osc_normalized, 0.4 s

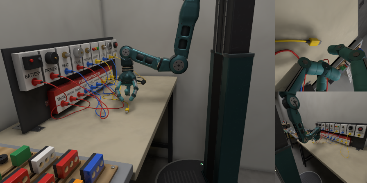R 390 79 57, 4 71 -71, 4 70 71, 34, tips 0 27 114, 21 12 153, -21 12 152. Base. Camera 312 963 372, 3 -95 -30, -100 -1 -5

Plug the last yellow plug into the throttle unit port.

[-0.001, 0.000, -0.039, 0.000, 0.000, 0.000, 0.55, 0.000, 0.000, 0.000, 0.000, 0.000, 0.000, 0.000, 0.000, 0.000, 0.000, 0.000, 0.000]
